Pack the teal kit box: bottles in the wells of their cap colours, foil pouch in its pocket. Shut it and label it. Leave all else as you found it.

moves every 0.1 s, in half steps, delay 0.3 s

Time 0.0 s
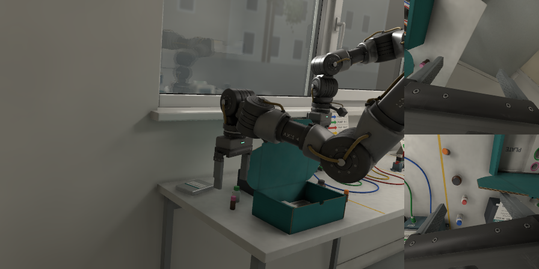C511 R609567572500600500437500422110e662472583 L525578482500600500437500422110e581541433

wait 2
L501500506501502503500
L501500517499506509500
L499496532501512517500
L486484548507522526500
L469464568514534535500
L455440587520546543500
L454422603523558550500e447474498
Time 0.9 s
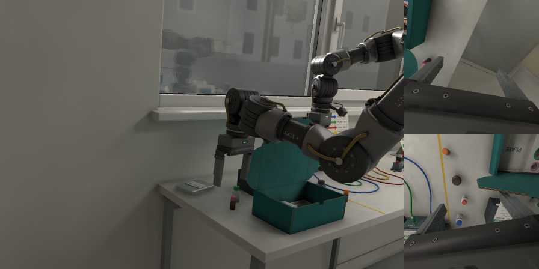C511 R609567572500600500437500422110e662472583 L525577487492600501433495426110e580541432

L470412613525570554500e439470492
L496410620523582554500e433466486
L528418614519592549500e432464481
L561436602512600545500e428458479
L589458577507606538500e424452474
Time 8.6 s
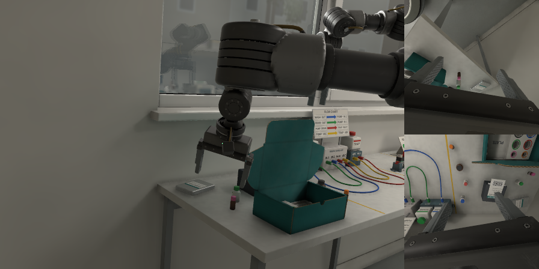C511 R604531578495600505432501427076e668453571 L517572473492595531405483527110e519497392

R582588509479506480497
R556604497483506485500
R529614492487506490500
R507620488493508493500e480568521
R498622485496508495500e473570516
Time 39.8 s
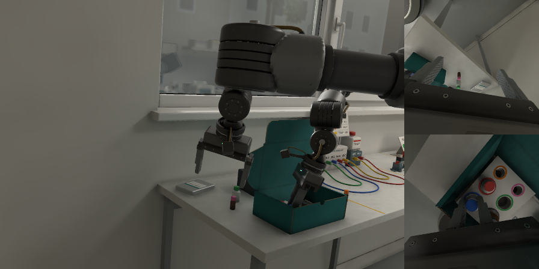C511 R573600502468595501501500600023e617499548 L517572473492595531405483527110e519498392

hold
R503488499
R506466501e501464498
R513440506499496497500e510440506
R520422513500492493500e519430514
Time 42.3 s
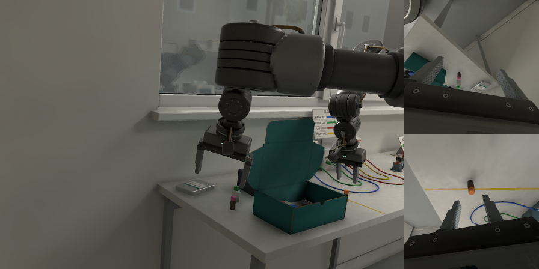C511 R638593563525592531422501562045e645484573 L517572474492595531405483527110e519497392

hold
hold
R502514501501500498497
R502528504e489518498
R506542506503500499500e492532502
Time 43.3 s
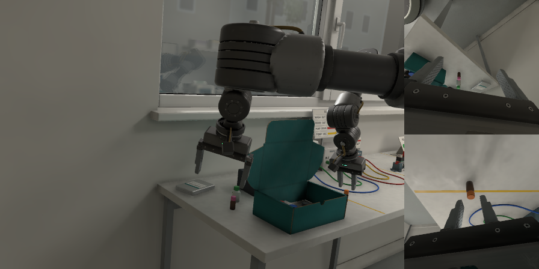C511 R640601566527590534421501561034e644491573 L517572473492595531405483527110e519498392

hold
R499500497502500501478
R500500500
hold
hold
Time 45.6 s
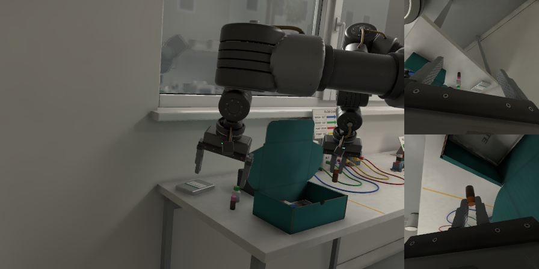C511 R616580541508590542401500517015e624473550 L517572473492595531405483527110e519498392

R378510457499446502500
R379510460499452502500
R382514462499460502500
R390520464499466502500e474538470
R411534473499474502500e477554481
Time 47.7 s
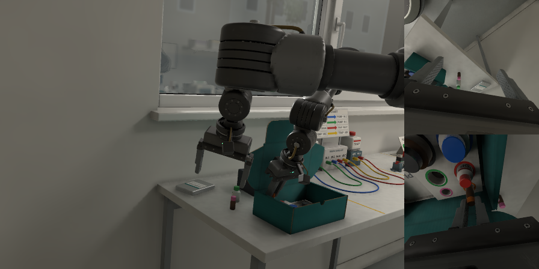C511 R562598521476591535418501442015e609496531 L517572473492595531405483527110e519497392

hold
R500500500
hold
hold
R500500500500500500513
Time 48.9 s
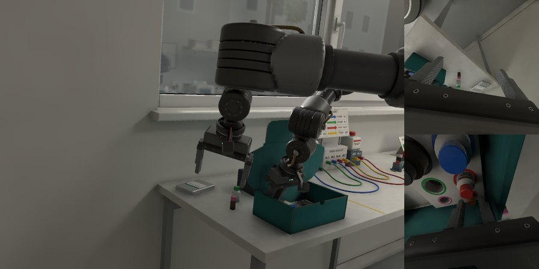C511 R562603521475591534418500442028e608499531 L516572473492595531405483526110e519498392

R540406499496528500506 L427538436504488493500
R561404512494548499500 L422542432505486492500
R578408523493566500511e528410512 L422542432505486492500e507520448
R587410531491578499500e535394505 L423544431505486492500e509518456
R591412531491584499505e544392509 L425542427506488494500e508518460
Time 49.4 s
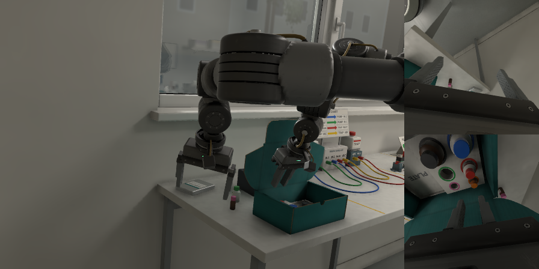C511 R567586520479591535412498452031e610488533 L504579462494594532403487519110e520502383

R592412529488586500500e555398518 L427540421505490496500e508518465
R592418529488588500505e561414531 L429538421502492497500
R589426532490590501500 L433538423502492497500
R585438534492592502504e566448549 L440534430
R577452536493592503500e566458546 L451528443501494498500
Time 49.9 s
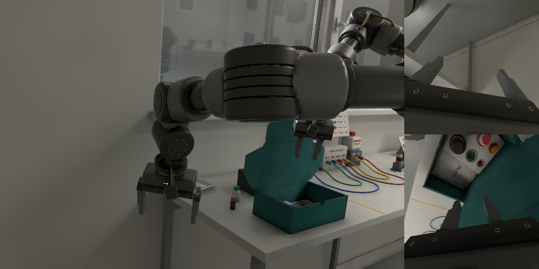C511 R588564527502594534401496516049e620464537 L485590445497593536401493509110e522507372

R567468532496590502504e562474548 L469516467
R558482532496590502500e556496558 L486508484
R551492532498590503500
R542502531500588504500
R534512528501588506505 L502500501500500500500
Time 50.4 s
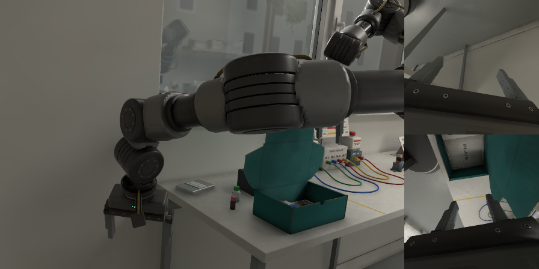C511 R607552534520596519440496580057e636452548 L473596431497593537400495505110e522510371

R526516526503588507500
R522518525504590505500
R522520525504590505500e549530547
R520520524504588505504e552528545
R520520524504588505500e556532547
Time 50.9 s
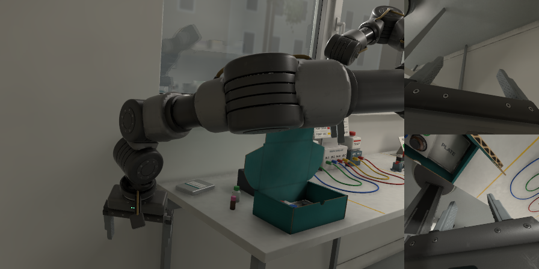C511 R616553541523597502512495599062e648456563 L473597431497593537400495505110e522510371

R520520524503590507500e560532544
R519520526503588507500
R521522527504588505505
R520520529504590505500
R520522532504588505500
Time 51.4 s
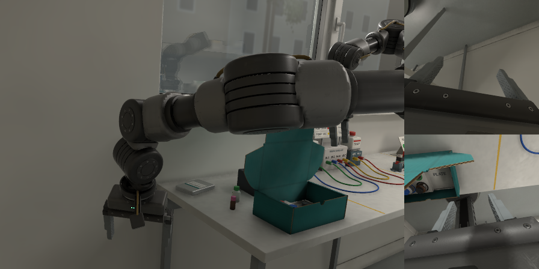C511 R621558548516598490578494563066e661464574 L473597431497593537400495505110e522510371

R524522536504588505500e570528527
R528522541504590505504e572528524 L500498500
R531522545502590504500e574528521
R533522549502588504500e577530517
R536522556501588503500e577530513
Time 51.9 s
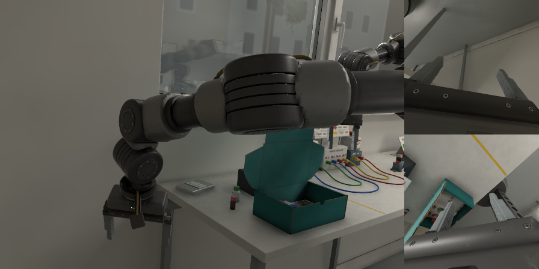C511 R627564557500599487599498484075e682474584 L473596431497593537400495505110e522510371

R537518558501588503500e576528510
R540516560501590503500e574526506
R541514559499586502500
R541512559499582502500
R534508552500568500500
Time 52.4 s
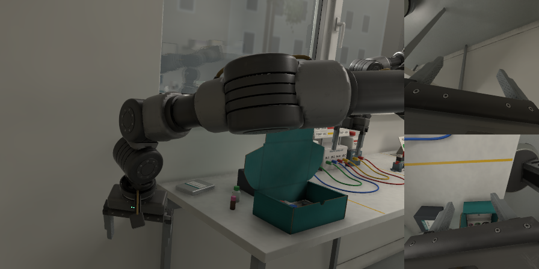C511 R635569569490599491567500425075e697480587 L473596431497593537400495505110e522510371

R525506539500552500500
R514504523500532500500
hold
hold
hold
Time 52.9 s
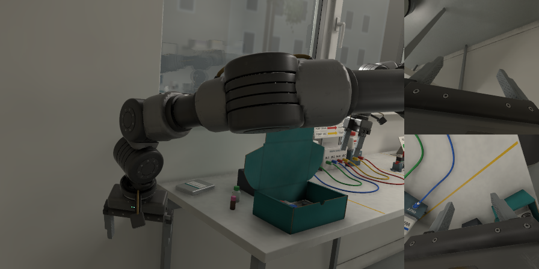C511 R643571581485599498514500401075e711485587 L473596431497593537400495505110e522510371

hold
R498500499 B500500499
L500500504 B500500497
R498500499 L500500507 B501500495
R497500498 L500500512500502500500 B501500494
R495500497500498500500 L500500512 B501500493
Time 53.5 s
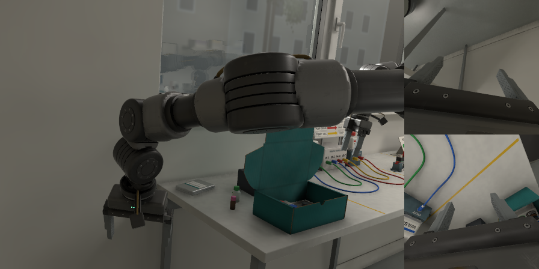C511 R644571581485599499511500401075e712486587 L473596431497593537400495505110e522510371

R490500497 L501500510 B501500491
R489498496500496500500 L502500508500502500500 B502500490
R485500494 L501500510 B502500489
R482500494500496500500 L499500509 B502500488
R481500494500496500500 L500500509 B502500486
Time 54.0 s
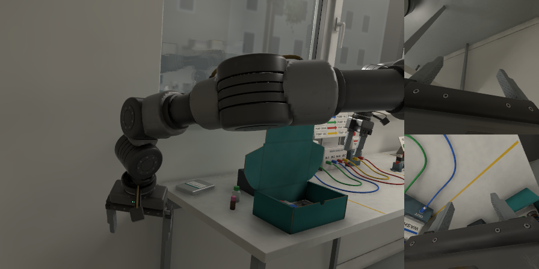C511 R646571582485599499509500400075e714485586 L473596440499593537401495509110e520510378

R479500493500494500500 L501498507500502500500 B503500485
R475500491500494500500e474488502 L501498510 B503500484
R473500490500494500500 L500500509 B503500483
R471498492500494500500 L500502509 B503500482
R470498489500494500500 L501500507 B503500480
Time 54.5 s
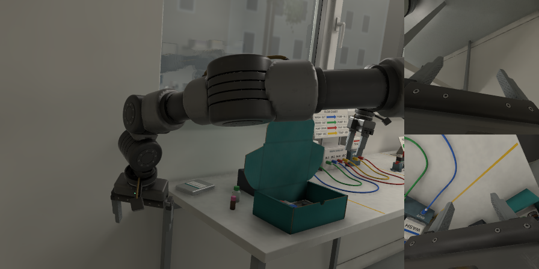C511 R647571582485599499509500400075e715485585 L473596451501593537401495515110e516510386

R468500489500492500500 L503498508502502501500 B503500479
R467502487500492500500 L501498507 B503500479
R462500487500492500500 L500500504 B504500479
R458498486500492500500 L500500504 B504500478
R458500487500490500500 L500500504 B504500476
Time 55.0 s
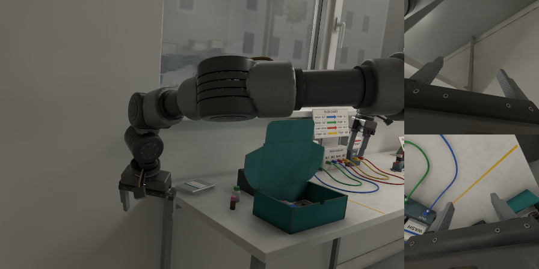C511 R649571582486599499507500400075e716483584 L473596468504593537403495523110e512511399

R459502488499490502500 L502500505 B504500476
R458500487499490502500 L502498505500502500500 B504500475
R456498487500490500500 L502500505 B504500475
R454498485500490500500e451490503 L501500504 B504500475
R452500485500490500500e453488502 B504500475
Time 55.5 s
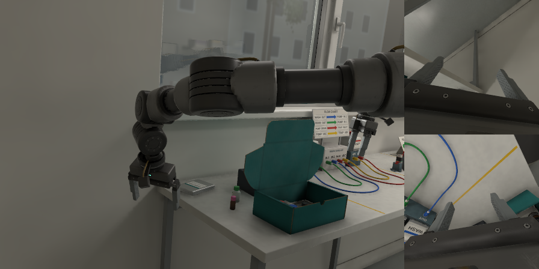C511 R650572582485599499507500400075e717482582 L476596489508593537405495532110e508511418

R452500486500490500500 B504500475
R452500485500488500500 L502500501 B504500474
R452500486500488500500 B504500474
R452500485500490500500 B505500474
R452500486500490500500 B505500475
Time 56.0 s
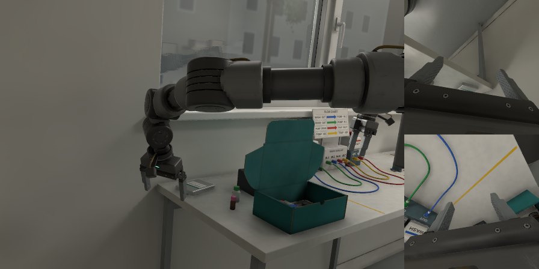C511 R650571582486599499506500400075e717480580 L481597509511593536409495541110e506511435

R450500486500490500500 B504500475
R450500485500488502500 B504500475
R452498485502490502500 L500498498 B504500476
R453498486502490500500 L501498496 B504500476
R453500487500490500500e452494499 B504500476
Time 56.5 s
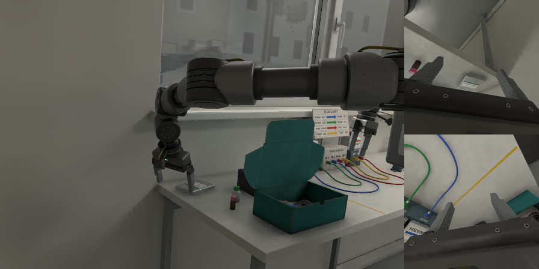C511 R650572582486599499506500400075e717480578 L486597526514593535413495549110e505511449

R453500485500490500500 L498500496 B504500477
R455500486500490500500 L496500496 B504500478
R457500487500490500500 L496500496500498500500 B503500479
R458498488500490500500 L496500496 B503500480
R458498487500490502500 L498498494 B503500481
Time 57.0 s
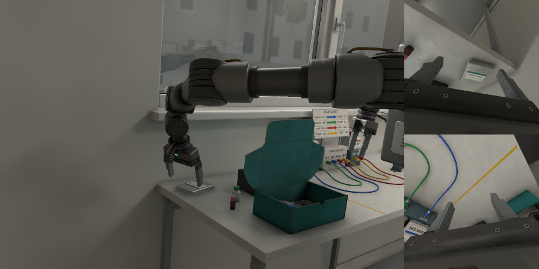C511 R649572582485599499506500400075e717480576 L493596542517593534417495556110e505511464

R460500489500492502500 L498498494 B503500482
R462502490500492500500 L498500494 B503500482
R464500490500492500500 L498500496 B503500483
R466498491500492500500 L496500496500498500500 B503500484
R468500491500492500500 L496500494 B502500486
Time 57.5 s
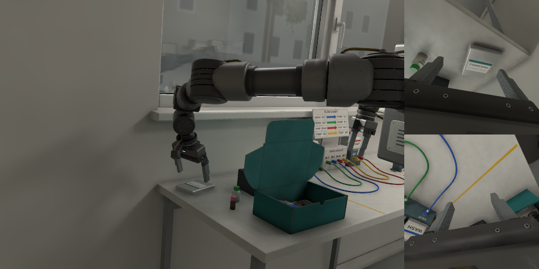C511 R649572582485599499507500400075e716480573 L500596554519593532421495561110e506511475

R470500491500494500500e470496497 L496500492 B502500488
R471500490500494500500e472496498 L495500490 B502500489
R473498492500494500500e476496498 L493498490500498500500 B502500490
R478500496e478498498 L495500492 B501500491
R482500495500496500500 L496500494 B501500492
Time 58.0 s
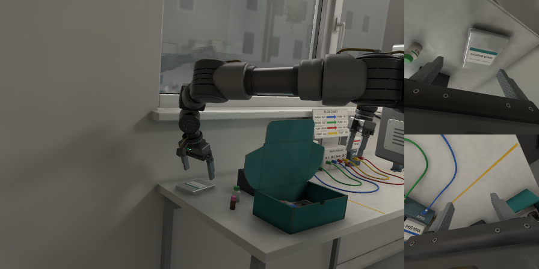C511 R647572582485599499508500400075e714480571 L504596563521593532424495565110e507511484

R484498495 L495500492 B501500494
R485498495500496500500 L495498490500498500500 B501500495
R488500497 L493500491
R490500497500498500500 L495500492 B500500498
R492500499500498500500 L493500491
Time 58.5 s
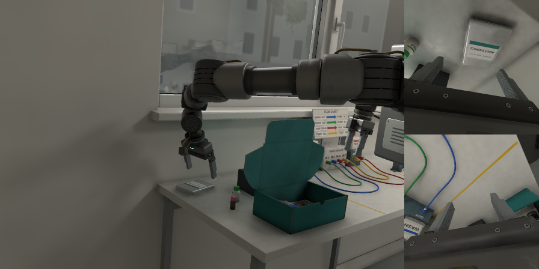C511 R646571582485599499509500400075e712480570 L506596566521593531425495566110e508511488

R494500499 L495498492500498500500
R496500498 L495498494
hold
L500500498
L500500498
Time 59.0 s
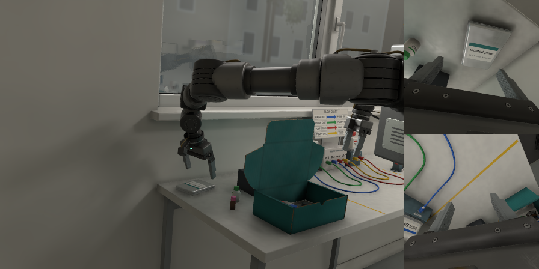C511 R644571581485599498510500401075e711480569 L505596565521593531424495565110e507511487

hold
hold
hold
L495512509
L488524519
L484538524
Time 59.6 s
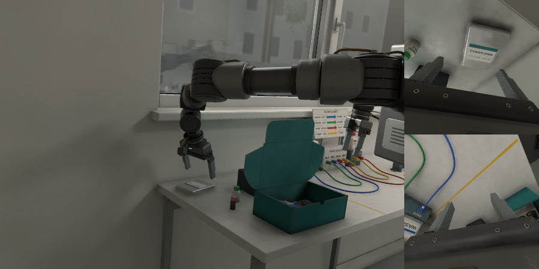C511 R644571581485599498510500401075e710480569 L505596564521593531424495565110e507511486

L485540526
L488542517
L493540509
L498538502
L500534500
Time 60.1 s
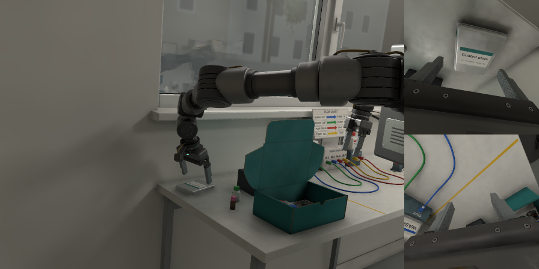C511 R644572581485599498510500401075e710480569 L502605569521593531424495565110e512516495

L500520500
hold
hold
L502500500500500500464
L500500500
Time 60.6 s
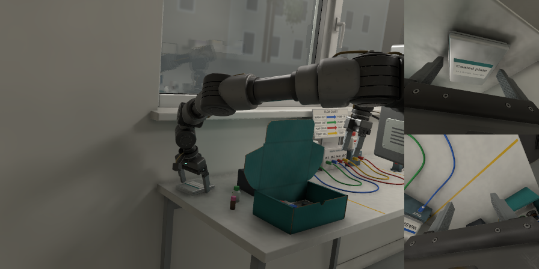C511 R644571581485599498510500401075e710480569 L501611570521593531424495565110e514520497

hold
hold
hold
hold
hold
hold
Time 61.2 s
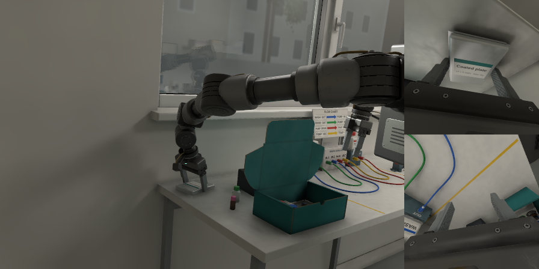C511 R644571581485599498510500401075e710480569 L501611570521593531424495565083e514520497

hold
hold
L505480493502500502497
L510458483
L512438463
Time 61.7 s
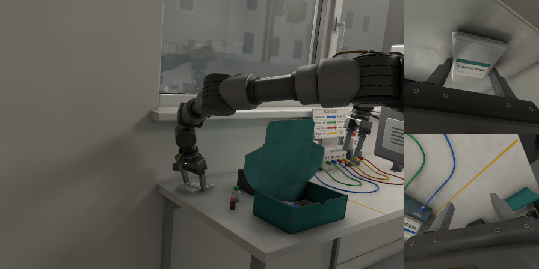C511 R644571581485599498510500401075e710480569 L501611570521593531424495565076e514520497

L512430444500498498500
L512432422500496498500
L512438408500490500500
L511452394500478500500e463470373
L510464382500468498500e472472364
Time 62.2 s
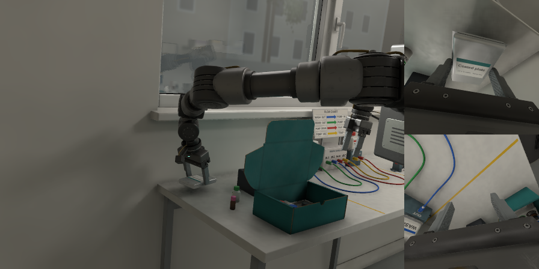C511 R644571581485599498510500401075e710480569 L503601563520593532424494565076e507514486

L511474374500458498500
L510478368500454498500
L511480374500454500500
L510482380500458500500
L508486407500468500500
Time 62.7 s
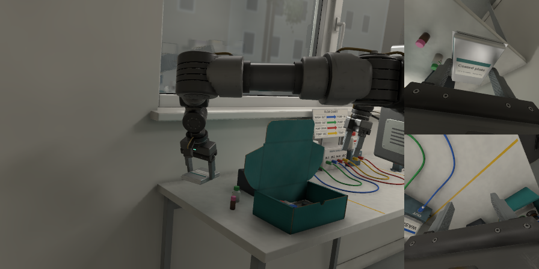C511 R644571581485599498510500401075e710480569 L506590537513593536412494547076e498507454

L505490433500476498500
L502496466
hold
hold
hold
